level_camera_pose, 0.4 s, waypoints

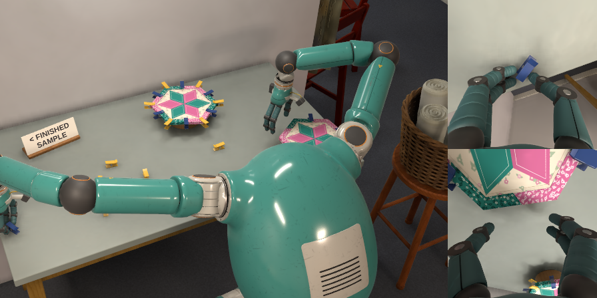R 245 1299 1597, -1 100 -1, -57 -1 -82, 90, tips 0 -57 146, 12 51 147, -12 50 147. L -554 1365 1159, 0 100 0, 0 0 -100, 19, tips 0 19 146, 12 -17 146, -12 -18 146. Base. Camera 2182, 3 67 74, 100 -5 0
R561825649499600499443499418090t500500500i500500500m500500500 L361841540500600500500500400019t500500500i500500500m500500500 B500500500

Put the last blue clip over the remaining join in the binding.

R561825649499600499443499418076t500507500i500492500m500492500 L361842540500600500500500400006t500493500i500507500m500507500
